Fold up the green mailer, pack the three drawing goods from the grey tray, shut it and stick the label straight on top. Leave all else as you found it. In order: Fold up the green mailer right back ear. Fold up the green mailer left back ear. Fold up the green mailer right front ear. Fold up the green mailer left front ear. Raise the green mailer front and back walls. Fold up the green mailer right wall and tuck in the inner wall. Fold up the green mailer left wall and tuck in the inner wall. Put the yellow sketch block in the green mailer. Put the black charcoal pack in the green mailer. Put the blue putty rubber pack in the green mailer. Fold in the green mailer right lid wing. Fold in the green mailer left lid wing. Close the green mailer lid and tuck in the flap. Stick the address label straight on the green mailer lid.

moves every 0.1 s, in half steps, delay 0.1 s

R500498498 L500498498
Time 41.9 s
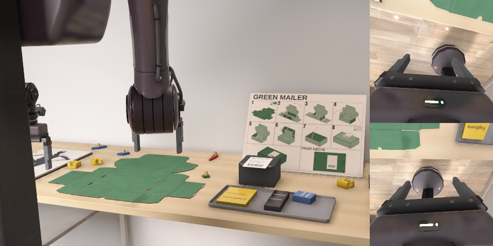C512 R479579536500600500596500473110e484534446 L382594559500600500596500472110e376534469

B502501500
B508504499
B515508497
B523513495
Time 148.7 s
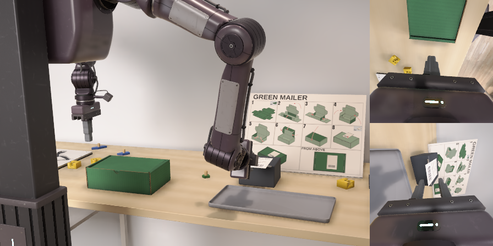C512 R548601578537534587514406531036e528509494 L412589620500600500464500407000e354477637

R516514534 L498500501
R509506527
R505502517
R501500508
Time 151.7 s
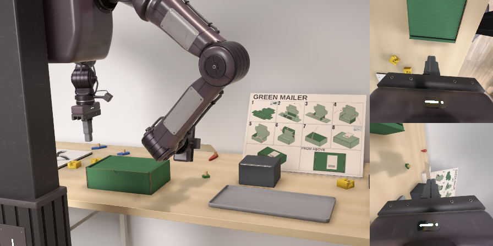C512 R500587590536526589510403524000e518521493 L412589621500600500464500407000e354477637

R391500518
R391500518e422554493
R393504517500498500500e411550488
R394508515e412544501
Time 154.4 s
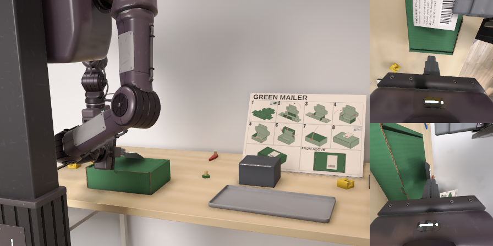C512 R445595599536526590510404524000e469541496 L426593615500600500464500407000e370483637

R496524491 L573518466e582520484
R496526491 L570520470
R496526491 L557526475
R496522491 L540532482
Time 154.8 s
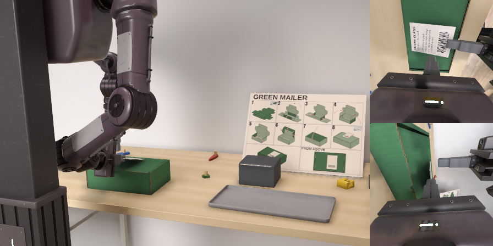C512 R444601597535526590510403524000e466542497 L442597609500600500463500407000e386489633

R495514493 L525530488
R496508495 L516524491
L509522494
L502520499
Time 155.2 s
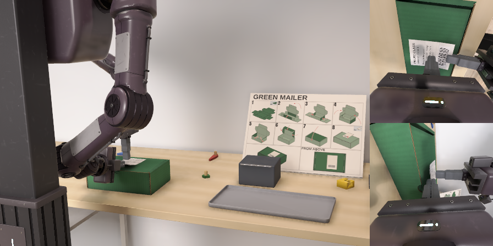C512 R444604596536526590510403524000e465542497 L447604606500600500463500407000e391493630

L499516498
L499512498
hold
hold
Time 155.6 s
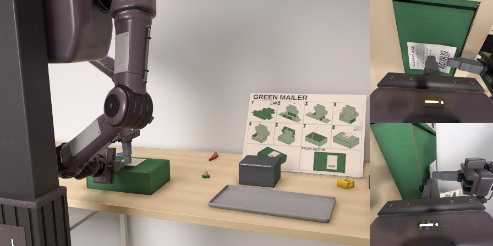C512 R444604596536527590510404525000e465542497 L447606606500600500463500407000e391494629

R500500500500500500500
hold
hold
hold
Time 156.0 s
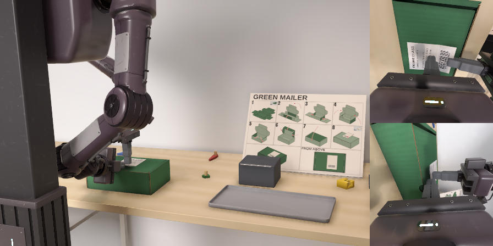C512 R444605596535528589510404526000e465542497 L447607606500600500463500407000e391495629

R499498498502500499510
hold
hold
hold
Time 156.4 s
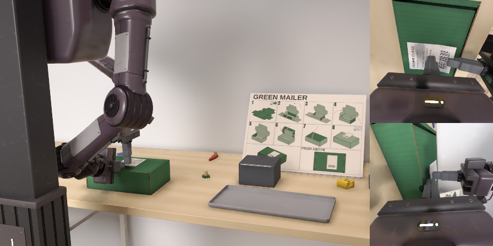C512 R444605596536527589510404525000e465542497 L447607606500600500463500407000e391495629

hold
R499502498
R499504496
R497500493
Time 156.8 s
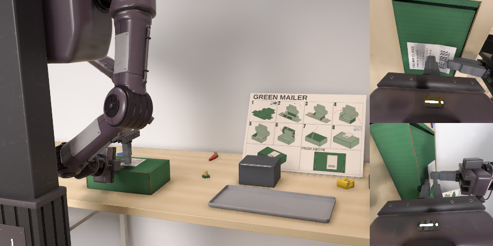C512 R444604597536526590510403524009e465542497 L447607606500600500463500407000e391495629

R494494485
R490492476500498500500 L499498498
R491492471 L499490498500500500540
R508490471498500501500 L499482498500500500540
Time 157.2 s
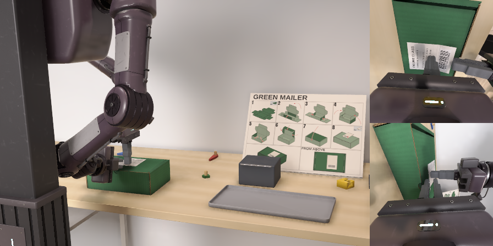C512 R443602592535526590510403524010e466541494 L447606606500600500463500407000e391494629

R531484475494502502540e525484462 L497480499500500500540
R556482473493502505540e546476453 L497484499500500500540
R573480468492500507540 L499490498500500500540
R585478466492500507540 L501498497500500500540
